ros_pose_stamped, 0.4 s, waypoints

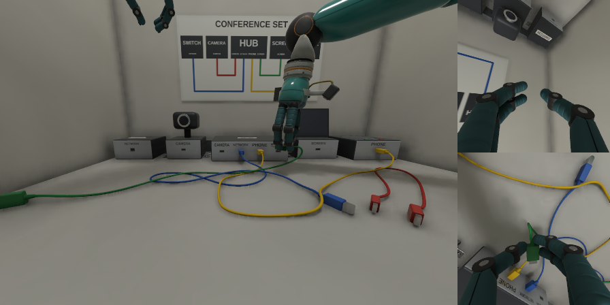R 481 -290 924, 2 7 -100, -52 85 5, 12, tips 0 -18 144, 12 7 146, -12 14 146. L 682 2 1233, 77 15 -62, -18 98 1, 20, tips 0 19 146, 12 -18 147, -12 -18 147. Base. Head -20 12. Camera 186 -32 983, 92 -34 -21, -34 -94 0
right_pose: {position: {x: 0.4808, y: -0.2895, z: 0.9236}, orientation: {x: -0.272, y: 0.962, z: 0.031, w: 0.019}}
right_gripper: {position: 0.0119}
right_thumb: {thumb_x: 0.0000, thumb_y: -0.0183, thumb_z: 0.1442}
right_index: {index_x: 0.0115, index_y: 0.0071, index_z: 0.1456}
right_middle: {middle_x: -0.0115, middle_y: 0.0142, middle_z: 0.1456}
left_pose: {position: {x: 0.6817, y: 0.0024, z: 1.2329}, orientation: {x: -0.081, y: 0.897, z: 0.043, w: 0.433}}
left_gripper: {position: 0.0203}
left_thumb: {thumb_x: 0.0000, thumb_y: 0.0192, thumb_z: 0.1455}
left_index: {index_x: 0.0115, index_y: -0.0182, index_z: 0.1470}
left_middle: {middle_x: -0.0115, middle_y: -0.0183, middle_z: 0.1470}
base: {forward: 0.0000, left: 0.0000, turn_left: 0.000}
head: {pan: -0.350, tilt: 0.211}

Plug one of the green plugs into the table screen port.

right_pose: {position: {x: 0.4861, y: -0.3917, z: 0.9228}, orientation: {x: -0.071, y: 0.996, z: 0.042, w: 0.015}}
right_gripper: {position: 0.0000}
right_thumb: {thumb_x: 0.0000, thumb_y: -0.0021, thumb_z: 0.1377}
right_index: {index_x: 0.0115, index_y: -0.0055, index_z: 0.1400}
right_middle: {middle_x: -0.0115, middle_y: 0.0014, middle_z: 0.1404}
left_pose: {position: {x: 0.6816, y: 0.0025, z: 1.2334}, orientation: {x: -0.081, y: 0.897, z: 0.044, w: 0.433}}
left_gripper: {position: 0.0204}
left_thumb: {thumb_x: 0.0000, thumb_y: 0.0192, thumb_z: 0.1460}
left_index: {index_x: 0.0115, index_y: -0.0184, index_z: 0.1471}
left_middle: {middle_x: -0.0115, middle_y: -0.0184, middle_z: 0.1471}
base: {forward: -0.0001, left: -0.0002, turn_left: 0.000}
head: {pan: -0.349, tilt: 0.211}
